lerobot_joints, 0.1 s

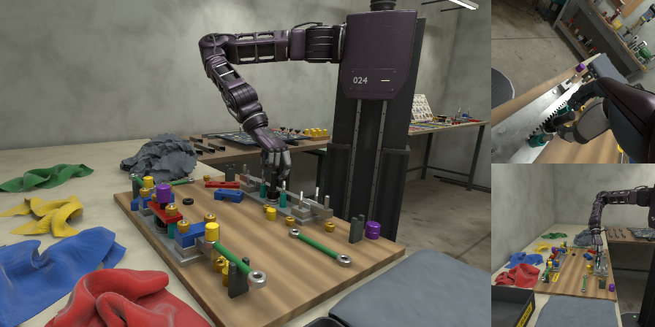R joints 85 75 -121 124 93 -29 -39, 337 -192 107, 0 0 -100, 26 96 0, 34, tips 13 16 104, 20 63 105, 5 63 105, -9 34 55, -18 33 49. Torso joints 730. Base. Camera 1037 41 319, -88 -39 -25, -41 91 3
{"j1.pos": 85.2, "j2.pos": 75.3, "j3.pos": -120.6, "j4.pos": 123.6, "j5.pos": 92.6, "j6.pos": -29.4, "j7.pos": -38.8, "grip.pos": 43, "thumb_x.pos": 12.8, "thumb_y.pos": 15.8, "thumb_z.pos": 104.2, "index_x.pos": 19.6, "index_y.pos": 62.7, "index_z.pos": 105.3, "middle_x.pos": 5.5, "middle_y.pos": 62.7, "middle_z.pos": 105.0, "ring_x.pos": -8.6, "ring_y.pos": 34.3, "ring_z.pos": 54.7, "little_x.pos": -18.3, "little_y.pos": 33.0, "little_z.pos": 49.4, "t1.pos": 730.1, "forward.pos": 0.0, "left.pos": 0.0, "turn_left.pos": 0.0}

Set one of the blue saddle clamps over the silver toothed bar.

{"j1.pos": 87.9, "j2.pos": 77.3, "j3.pos": -118.7, "j4.pos": 126.1, "j5.pos": 93.8, "j6.pos": -33.3, "j7.pos": -37.6, "grip.pos": 43, "thumb_x.pos": 12.1, "thumb_y.pos": 15.4, "thumb_z.pos": 104.3, "index_x.pos": 19.6, "index_y.pos": 62.8, "index_z.pos": 105.3, "middle_x.pos": 5.5, "middle_y.pos": 62.8, "middle_z.pos": 105.0, "ring_x.pos": -8.6, "ring_y.pos": 34.3, "ring_z.pos": 54.7, "little_x.pos": -18.3, "little_y.pos": 33.4, "little_z.pos": 49.3, "t1.pos": 730.1, "forward.pos": 0.0, "left.pos": -0.1, "turn_left.pos": 0.0}
